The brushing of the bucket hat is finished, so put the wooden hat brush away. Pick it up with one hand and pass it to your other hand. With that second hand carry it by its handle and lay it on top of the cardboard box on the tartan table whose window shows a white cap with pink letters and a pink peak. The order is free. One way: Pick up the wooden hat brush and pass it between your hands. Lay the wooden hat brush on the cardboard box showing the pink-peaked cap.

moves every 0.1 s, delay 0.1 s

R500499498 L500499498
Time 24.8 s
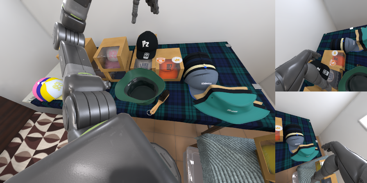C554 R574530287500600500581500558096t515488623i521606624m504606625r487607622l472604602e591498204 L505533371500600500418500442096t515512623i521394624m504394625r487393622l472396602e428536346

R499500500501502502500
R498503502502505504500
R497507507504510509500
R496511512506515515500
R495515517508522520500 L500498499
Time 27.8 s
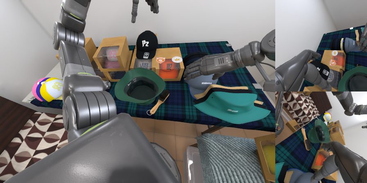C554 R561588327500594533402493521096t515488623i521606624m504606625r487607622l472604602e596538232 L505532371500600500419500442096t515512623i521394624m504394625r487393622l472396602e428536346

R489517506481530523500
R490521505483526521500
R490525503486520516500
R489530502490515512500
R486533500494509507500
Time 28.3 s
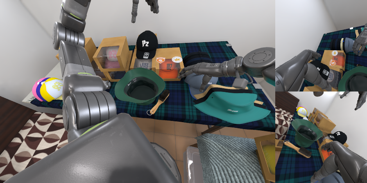C554 R555599329474596509430475567096t515488623i521606624m504606625r487607622l472604602e594546235 L505532371500600500419500442096t515512623i521394624m504394625r487393622l472396602e428536346

R483534499497504503500
R479531499e492522506
R476527500e491526506
R476522501501500500500e491526505
R480518501e492522505
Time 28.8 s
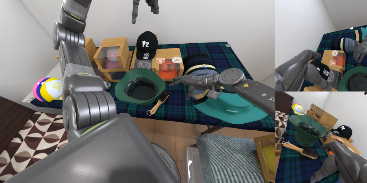C554 R545616330470595506435475572096t515488623i521606624m504606625r487607622l472604602e592558237 L505533371500600500418500442096t515512623i521394624m504394625r487393622l472396602e429536346

R486511501e493516504
R490507500e495512503
R494503499
hold
hold
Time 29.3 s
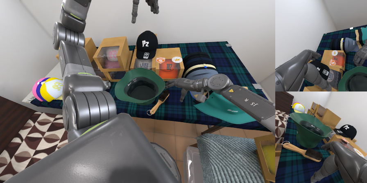C554 R539621330470595507435475571096t515488623i521606624m504606625r487607622l472604602e589565238 L505533371500600500419500442096t515512623i521394624m504394625r487393622l472396602e429536346

R500499499
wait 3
R499498497
hold
R500498498
hold
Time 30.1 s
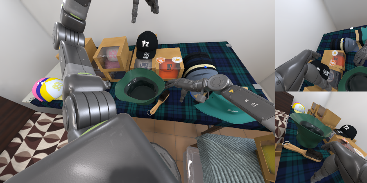C554 R539621330470595507435475572096t515488623i521606624m504606625r487607622l472604602e590565238 L505533371500600500418500442096t515512623i521394624m504394625r487393622l472396602e429536346

hold
R498502500
R495506500e494510503
R491512501499500500500e490517504
R489516502498500500500e486519506
R489517503496499497500e484514511
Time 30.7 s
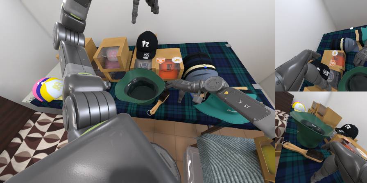C554 R536626331470595505435476572096t515488623i521606624m504606625r487607622l472604602e586571240 L505533371500600500418500442096t515512623i521394624m504394625r487393622l472396602e429536346

R491515503493499494500e482506514
R494512502490500491500e480499517
R496509502489500490500e478496518
R497506501492500491500e482496515
R498504500495500494500e487498510
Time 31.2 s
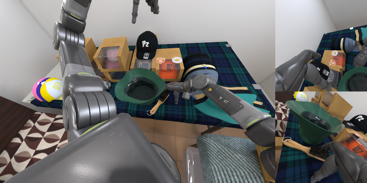C554 R533633332482598491432494574096t515488623i521606624m504606625r487607622l472604602e579572246 L505533371500600500418500442096t515512623i521394624m504394625r487393622l472396602e429536346

Re493499505
R500499499499500499500
hold
Rt500502501i500498501m500497500r500497500l500498501
Rt500508501i500492501m500492500r500492500l500494503
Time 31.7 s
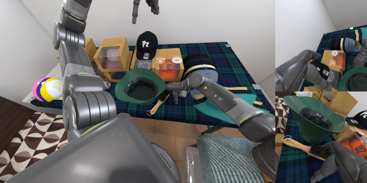C554 R533634332486598487432500574096t515488623i521606624m504606625r487607622l472604602e576571248 L505533371500600500418500442096t515512623i521394624m504394625r487393622l472396602e429536346

Rt500511501i500489501m500488500r500488500l500492504
Rt500512500i500487500m500488500r500488500
Rt500512500i500489500m500488500r500488500l501495502
Rt500513500i500488500m500488500r500488500l501493503
Rt500514500i500488500m500488500r500488500l500488503
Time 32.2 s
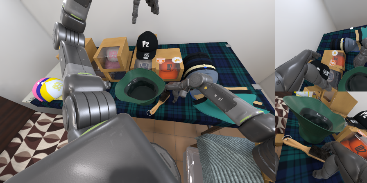C554 R533634332486598487432500574070t515504624i521588625m504589625r488589622l472595607e576571248 L505533371500600500418500442096t515512623i521394624m504394625r487393622l472396602e429536346

Rt500505500i500498500m500499500r500495500l500490502
Rt501519498i500491499m500496499r500496500l500491500
Rt503535491i500482497m500491498r500497500l500495500
Rt504545483i499474494m500485497l500497500
Rt499489502i500502501m500498501
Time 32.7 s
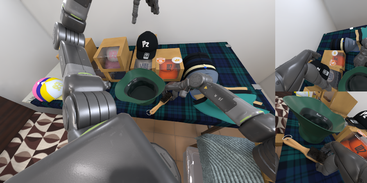C554 R533634332486598487432500574033t516529622i521576625m504577624r488579622l472581609e576571248 L505533371500600500418500442096t515512623i521394624m504394625r487393622l472396602e429536346

Rt499483503
Rt499481502
Rt500490500i500501500
Rt500499500
Rt500501500i500502500m500502500r500502500l500502500
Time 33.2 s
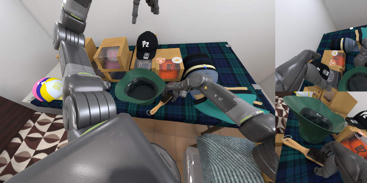C554 R533634332486598487432500574050t515514624i521578626m504578625r488579622l472581609e576571248 L505533371500600500418500442096t515512623i521394624m504394625r487393622l472396602e429536346

hold
Rt500504500i500497500m500497500r500497500l500498500
Rt500506500i500494500m500495500r500495500l500496500
Rm500495500r500495500l500496500
Rt500505500i500494500m500495500r500495500l500496500
Rt500504500i500494500m500495500r500495500l500496500
Rt500504500i500494500m500495500r500495500l500496500
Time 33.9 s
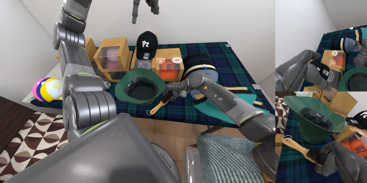C554 R533634332486598487432500574037t515520624i521572626m504572625r488573622l472576609e576571248 L505533371500600500418500442096t515512623i521394624m504394625r487393622l472396602e429536346

Rt500499500i500499500m500495500r500495500l500496500
Rm500495500r500495500l500495500
Rt501511498i500493498m500498499r500494500l500492500
Rt503530491i499483495m500495497
Rt505545482i499476492m500491496
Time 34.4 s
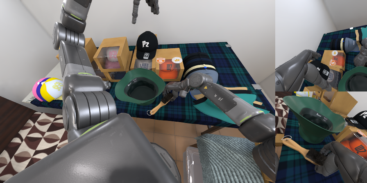C554 R533634332486598487432500574033t515520624i521569625m504568626r488565622l472567609e576571248 L505533371500600500418500442096t515512623i521394624m504394625r487393622l472396602e429536346

Rt505546479i499474490m500488495r501492497
Ri499473490l500499500
Ri500472490m501487496l500499500
hold
Ri500471489m501487495r500493498
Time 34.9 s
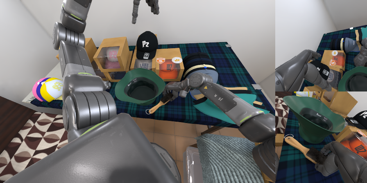C554 R533634332486598487432500574031t517523624i522569626m504568625r488565622l472564609e576571248 L505533371500600500418500442096t515512623i521394624m504394625r487393622l472396602e429536346

hold
Rt502545479i496472489
R500498498 L500499497t500497501i500503501m500504500r500504500l500503502
R500496498 L502500494500502500500t500491501i500509501m500509500r500510500l500507504
R501493498 L504501488500506500500t500488501i500511501m500512500r500512500l500509504
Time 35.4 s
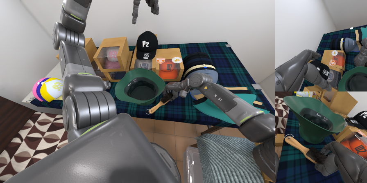C554 R533633332486598487432500574030t517523624i519569626m503568625r487564622l472564609e576571248 L506533370500600500418500443096t515509624i521398625m504398625r488398622l472399604e429536346

R502489497 L508503480501510500500t500488500i500512500m500512500r500512500l501509504
R504484496t501544479 L511505473501513500500t500489500i500511500m500512500r500512500l501508503
R505478494 L515506466500516500500t500488500i500511500m500512500r500512500l500509502
R507472492 L516507462500519500500t500496500i500501500m500501500r500505500l500506501
R510468490500499500500t500544479 L517507461501520500500t501483499i500507500m500503500r500504500l500505500
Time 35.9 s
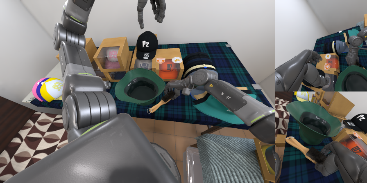C554 R535626331486598488432500574030t517523624i519569626m503568625r487564621l472564609e579567247 L511536358500600501408500461062t515492624i521415626m504415625r488415622l473412609e429537346

R512464489 L517507461500520500500t500498500i500503500m500503500r500503500l500503500
R514462489500498500500 L517507462500519499500t500498500m500505500l500503500
R514461490500498500500 L516508462500519499500t500496500i500503500m500502500
R514460491500498500500 L516508461500519500500t501479496i500511499m500504499
R514460490500498500500t500544480r502493498 L516507461500519500500t500501500i500501500m500502500e509491502
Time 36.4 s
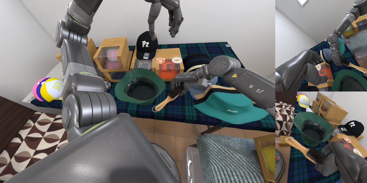C554 R542608326487598488430500572031t516523624i519569626m503568625r487564622l472564609e587557242 L520541339500600502400501496050t516483624i521420626m504418625r488419622l473417609e431536347

R515460490500498500500 L517507462500519500500
R515460490500497500500 L517507462500519499500
R515460491 L516508462500519499500
R515461491500498500500e504477494 L516508462501519500500
R515460491500498500500e503473494 L516508462501520500500
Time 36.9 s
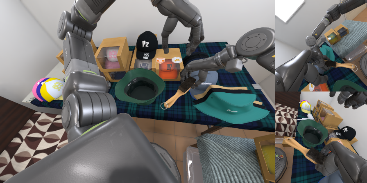C554 R550586321487598487428500569031t516523624i519569626m503568625r488564622l472564609e593544237 L529546318501600503406500533051t515486624i521420626m504420625r488419622l473417609e440529350

R514461491500497500500 L516507462500519500500
R513463491t499544480 L516508461500519500500e525487503
R512466491500498500500 L516507463500519499500
R511471492 L515506467500517499500
R509476494500498500500 L512506471500514500500
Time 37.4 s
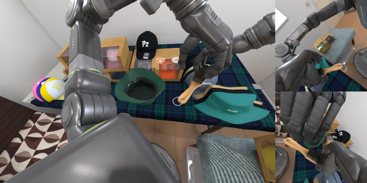C554 R556569318488598487425500566031t514523624i519569625m503568625r488565622l472564609e593535235 L536549301502600503420500560052t515486624i521420626m504420625r488419622l473417609e451524351

R506481495 L509504479500510500500
R503488496 L504502487500506500500
L501499494
R500497499
L500499499
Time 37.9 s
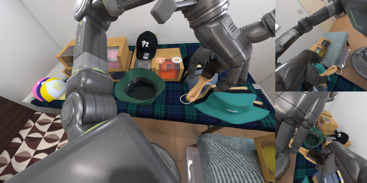C554 R559563316488598487424499565031t513523624i519569625m503568625r488566622l472564609e593532234 L539551294502600503429500570052t515486624i521420626m504420625r488419622l473417609e460521351

hold
hold
hold
L500498498
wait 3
L499503499500501500500r500503500l500503500
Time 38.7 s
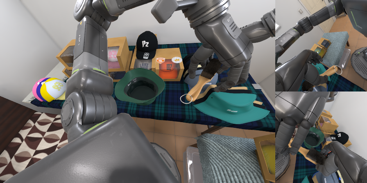C554 R559563316488598487424500565031t513523624i519569625m503568625r488566622l472564609e593532234 L540551294502600503429500570052t515486624i521420626m504420625r488419622l473417609e460521351

L498509500499502500500t500491499i500505499m500503499
L497518501498503501500t500498500i500503500m500502500r500502500e495510503
L497524502497504501500t500490499i500505500m500503500r500501500e494514504
L498524501t500502500i500499500m500501500r500501500e495514504
L498520501499502500500t500499500i500502500m500502500r500503500l500504500e496512503
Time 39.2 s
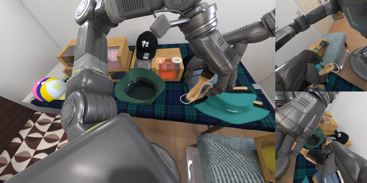C554 R559563316488598487424500565031t513523624i519569625m503568625r488566622l472564609e593532234 L539559295501600499432501573041t515479624i521424625m504423625r488421622l472420609e459525353

L499513499t500499500i500502500m500501500r500505500e499506501
L500508499t501485498i500509499m500504500r500504500e499504501
Rt502544480r500491497 L500503498500500500500t500500501i500501500m500501500e500501500
R500499498 Lt501487497i500508498m500505499
Lt499507501i500497500m500501500
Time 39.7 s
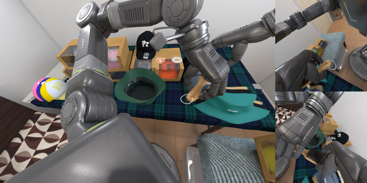C554 R559563316488598487424500565031t513523624i519569625m503568625r487566622l472564609e593532234 L538565295501600499433502574032t516474624i521429625m504426625r488426622l472424609e458528353

L500499499t499501501i500501501m500502501r500503500l500504500
Lt499505501i500497501m500504501r500505500l500506500
Li500498500r500505500
Li500498500m500506500r500505500l500505500
Lm500506500r500505500l500505500
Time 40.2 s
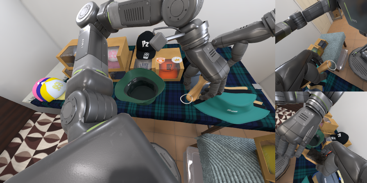C554 R559563316488598487424500565031t513523624i519569625m503568625r486565622l472564609e593532234 L538565295501600499433502574032t515476624i521428625m504431626r488431622l472429609e458528353

Lm500506500r500505500l500505500
Lm500506500r500505500l500505500
Li500501500m500501499r500502500l500502500
Lt502483496i500509498m500504498
Lt504466488i499518495m500508496
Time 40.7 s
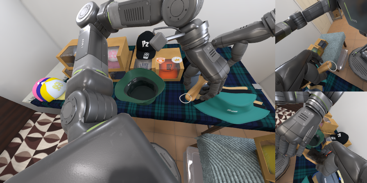C554 R559563316488598487424500565031t513523624i519569625m503568625r486565622l472564609e593532234 L538565295501600499433502574029t515476624i521428625m504437626r488437622l472436609e458528353

Lt504463484i499520494m500511495
Lm501514494
Lt504464482i500520494m501516493
R500499499500500499500 Li500520493r500507498
Lt505461481i500524492m501520492l500503500
hold
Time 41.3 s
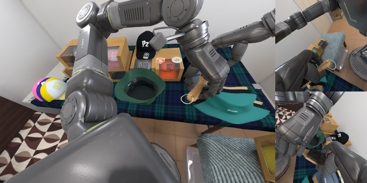C554 R559563316489598487424500565031t513523624i519569625m503568625r486566622l472564609e593532234 L538565295501600499433502574020t515469623i521433624m504435626r487438622l472435609e458528353

Rt504544481m501488496r502491497
Rt502534488i501477492m501491497r501493498 L499499498t504459479i498522492r501506498
Rt500512497i501492498m500497499r500498499
Rt499500500i500501500m500501500r500501500l500501500
Rt499499500r500502500l500502500
Rt499499500i499502500m500502500r500502500l500503500
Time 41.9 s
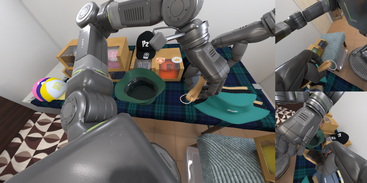C554 R559563316489598487424500565034t514521624i519570626m503570625r486567622l472565609e593531234 L538565295501600499433502574020t516470624i520434625m506437626r488439621l472438609e458528353

Rt499499500i499502500m500502500r500502500l500503500
Rt500495500i500505500m500505500r500507500l500507500
Rt501494500i501508500m500508500r500509500l500512500
Rt502497500i502505500m500506500r501507500
Ri502502500
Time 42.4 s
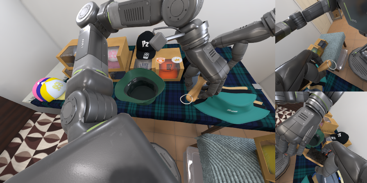C554 R559563316489598487424500565047t513516624i519577626m503577625r486575622l472576610e593531234 L538565295501600499433502574020t517470624i520434625m506437626r488440621l472438609e458528353

R499498498t501499500i501501500m501503500r501503500l500504500 L500499499500500500500
R500493499t501493500i501506500m501508500r500508500l501507500
R501487500t500488500i500511500m500512500r500512500l501510500 L499498499
R502478501t500490500m500508500 L495498503500499500500
R503469502e487478506 L490498509500497500500
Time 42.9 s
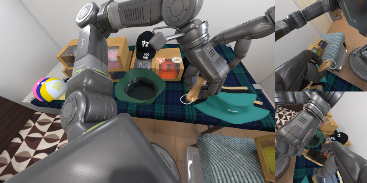C554 R559560317489598487424500565065t515508624i521586626m504588626r487586622l473588609e592530235 L538565295501600498433502574020t517470624i520434625m506437626r488441621l472438609e457528353

R503464503l500503499e484476506 L481497519500494500500
R503465503e483478509 L472496527501492500500t501459479m499519491r500503499
R502474502e486490509 L466496534501490500500
R502480501e488493507 L463495539501489500500
Re494498504 L461496540500488501500
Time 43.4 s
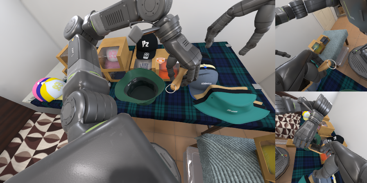C554 R561544319489599487424500565071t515504624i521589626m504589626r487589622l473592608e585521238 L526564309502600499424502565020t517470624i519434625m505438626r487441621l472438609e441535351

R501497498 L461496542500488501500
L462495541501489501500
L461496541501489501500
L461496541501488501500
L460497542501488501500t500459479m500518491
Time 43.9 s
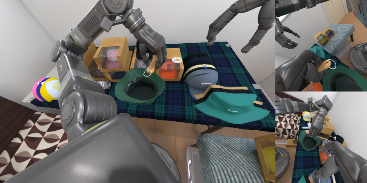C554 R561543319489598487424500565071t515504624i521589626m504589626r487589622l473592608e584520238 L506562330501600499412502548019t517470624i519434625m505438626r487441621l472438609e419548342

L460498542501488501500e479519481
L461499541501489501500e485517485
L461499542501488501500e488515487
L461499541501488501500e489510488
L460499542501488501500e491507490
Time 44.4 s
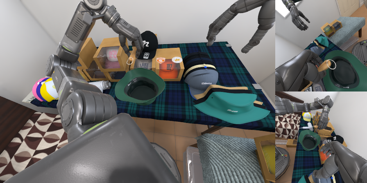C554 R561543319489598487424500565071t515504624i521589626m504589626r487589622l473592608e584520238 L485562353501600499404501528019t516470624i519434625m503438626r487441621l472438609e409558333

L460499542501489501500e495504494
L461499542501488501500e498503497
L462498542501488501500e499499499
L461499541501488501500e501499501
L461499541501489501500t500459479
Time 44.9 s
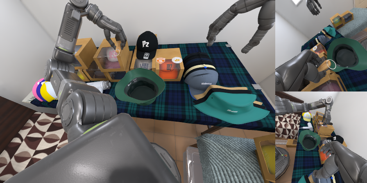C554 R561543319489599487424500565071t515504624i521589626m504589626r487589622l473592608e584520238 L465563375500600499400500507019t516470624i519434625m502438626r487441621l472438609e407560330

L464499539501490501500
L469498534501491501500
L478498524501493501500
L486498515501495501500
L495498507
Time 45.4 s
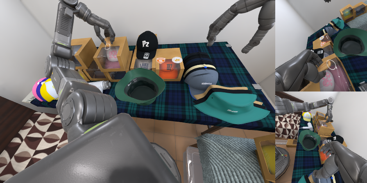C554 R562543319489598487424500565071t515504624i521589626m504589626r487589622l473592608e585520238 L449564392500600499400500491019t515470624i519434625m502438626r487440621l472438609e408557332

L499497502
L500498499501500500500
L500498498
L500499499
L501502499
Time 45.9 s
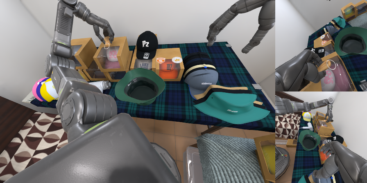C554 R562543319489598487424500565071t515504624i521589626m504589626r487589622l473592608e584520238 L449563393500600499401500490019t515470624i519434625m502437626r487440621l472438609e409557332

L502508499
L502515499
L503520499
L502518499t500459479m502519490r501503499
L501514499e498506497
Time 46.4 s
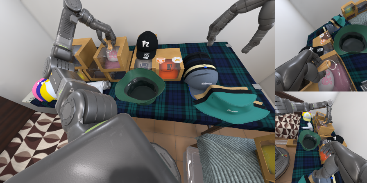C554 R562543319489598487424500565071t515504624i521589626m504589626r487589622l473592608e584520238 L450571393500600499401499490019t515470624i519434625m502437626r487440621l472438609e407558330

L501508499e500507498
L500504499e500504499
hold
hold
hold
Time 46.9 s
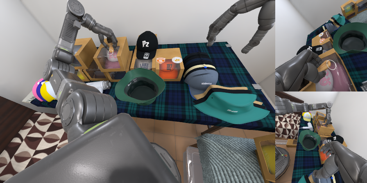C554 R562543319489598487424500565071t515504624i521589626m504589626r487589622l473592608e584520238 L450574394500600500401500490019t514470624i519434625m501438625r488440621l472438609e406560329

hold
Lt499468487i501517494m503515493r500502500
Lt499489497i501506499m502505498r500501500
Lt500501500i500499500m500499500r500499500
Ll500498500
Lt500500499i499498500m499498500r500498500l500497500
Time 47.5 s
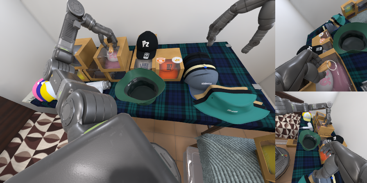C554 R561543319489598487424500565071t515504624i521589626m504589626r487589622l473592608e584520238 L450574394500600500401500490023t514473624i519434625m501437625r487439622l472438609e406560329

Lt500501499i500497500m499497500r500497500l500496500
Lt500505500i500494500m499492500r500494500l500493500
Lt501507500i501492500m500489500r501494500l500490500
Lt501505501i502495501m503489500r500494500
Li502499500m503492500r500494500
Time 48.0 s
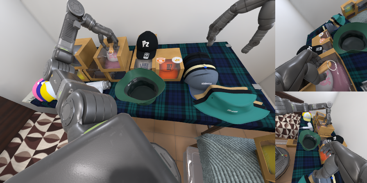C554 R561543319489598487424500565071t515504624i521589626m504589626r487589622l473592608e584520238 L450574394500600500401500490037t514479624i519426625m501429625r488433622l472428609e406560329

L500498498t501503500i501498500m504492500r500492500l500495500
L500493498t501508500i501491500m502493500r500488500l501493500
L500485498t500511500i500488500m500493500r500488500l501491500
L501472496i500493500r500491500
L502462491t500502500i500501500m499501500r500498500
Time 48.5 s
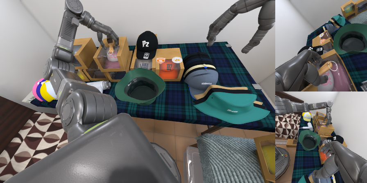C554 R562543319489598487424500565071t515504624i521589626m504589626r487589622l473592608e585520238 L450571393500600500401500490057t515488624i521416625m504417625r487418622l473418609e407559330

L505454483t500504500i500497500m500496500r500495500l500493500
L506453477t500506500i500495500m500494500r500494500l500495500
L505461478
L503473484l500498499
L501486491
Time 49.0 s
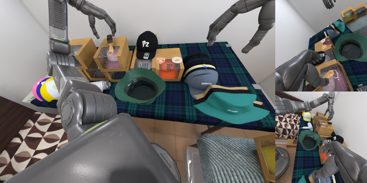C554 R562543319489598487424500565071t515504624i521589626m504589626r487589622l473592608e584520238 L452550385500600500401500490069t515495624i521411625m504411625r487410622l473411609e410555334

hold
Ll500499500
hold
hold
hold
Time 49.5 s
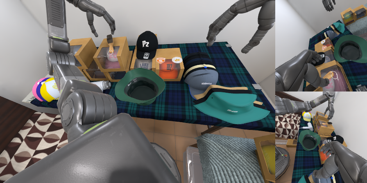C554 R561543319489598487424500565071t515504624i521589626m504589626r487589622l473592608e584520238 L452548384500600500401500490070t515496624i521411625m504410625r487410622l472408608e411554335

hold
hold
hold
hold
hold
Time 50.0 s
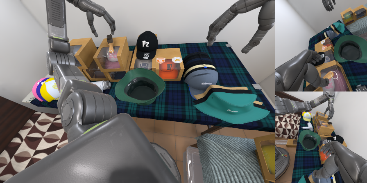C554 R561543319489598487424500565071t515504624i521589626m504589626r487589622l473592608e584520238 L452548384500600500401500490071t515496624i521411625m504410625r487410622l473409608e411554335

done
